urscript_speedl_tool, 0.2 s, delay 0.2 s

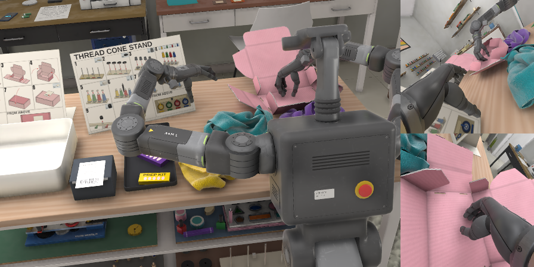R 297 831 1493, 8 99 -9, -92 11 39, 23, tips 15 28 125, 21 66 125, 4 66 125, -12 67 122, -27 68 109. L -31 751 1414, 43 87 26, -74 50 -45, 96, tips 15 12 123, 21 -106 124, 4 -107 125, -12 -107 121, -28 -104 102. Base. Camera 856, -3 56 83, 100 5 0

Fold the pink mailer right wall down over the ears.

speedl(in_tool([-0.007, 0.022, 0.001, -0.08, 0.09, 0.69]), a=5) # right
rq_move(193) # right
set_thumb([0.000, 0.000, 0.000]) # right
set_index([0.000, 0.000, 0.000]) # right
set_middle([0.000, 0.000, 0.000]) # right
set_ring([0.000, 0.000, 0.000]) # right
set_little([0.000, 0.000, 0.000]) # right
speedl(in_tool([0.000, 0.000, 0.000, 0.00, 0.00, 0.00]), a=5) # left
rq_move(0) # left
set_thumb([0.000, 0.000, 0.000]) # left
set_index([0.000, 0.000, 0.000]) # left
set_middle([0.000, 0.000, 0.000]) # left
set_ring([0.000, 0.000, 0.000]) # left
set_little([0.000, 0.000, 0.000]) # left
set_base([0.000, 0.000, 0.00])
